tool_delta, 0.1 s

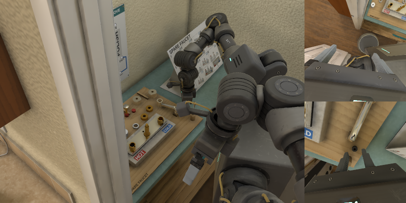R 161 1067 1072, 0 100 0, -1 0 100, 39. L 110 575 400, -21 98 2, 55 10 83, 110. Base. Camera 1129, 0 69 72, 100 0 0

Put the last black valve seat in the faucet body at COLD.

R499498517500500500500 L500500500 B500500500
